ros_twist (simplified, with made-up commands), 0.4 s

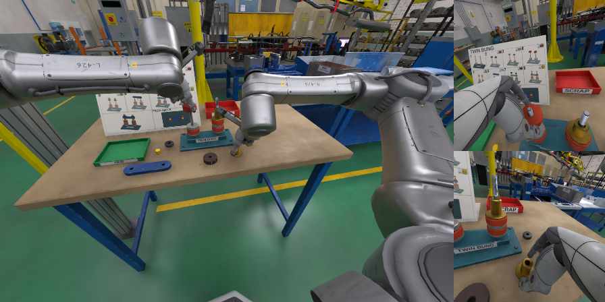R 553 -201 34, 27 26 -93, 70 -72 0, 30, tips 13 17 134, 16 79 135, 7 47 80, -11 44 71. L 680 -57 160, 14 -34 -93, -93 -37 0, 27, tips 13 -19 134, 16 -77 135, 7 -48 67, -11 -47 60. Base. Camera 137 -27 371, 74 -24 -63, -30 -95 0

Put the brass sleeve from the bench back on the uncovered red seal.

right_twist: {linear: {x: 0.000, y: 0.000, z: 0.000}, angular: {x: 0.00, y: 0.00, z: 0.00}}
right_gripper: {position: 0.021}
right_thumb: {thumb_x: 0.004, thumb_y: 0.013, thumb_z: 0.000}
right_index: {index_x: 0.001, index_y: -0.015, index_z: 0.000}
right_middle: {middle_x: 0.000, middle_y: 0.000, middle_z: 0.000}
right_ring: {ring_x: 0.000, ring_y: 0.000, ring_z: 0.000}
left_twist: {linear: {x: 0.002, y: 0.002, z: -0.121}, angular: {x: 0.00, y: 0.00, z: 0.00}}
left_gripper: {position: 0.012}
left_thumb: {thumb_x: -0.003, thumb_y: -0.002, thumb_z: 0.000}
left_index: {index_x: 0.000, index_y: 0.000, index_z: 0.000}
left_middle: {middle_x: 0.000, middle_y: 0.000, middle_z: 0.000}
left_ring: {ring_x: 0.000, ring_y: 0.000, ring_z: 0.000}
cmd_vel: {linear: {x: 0.000, y: 0.000}, angular: {z: 0.000}}
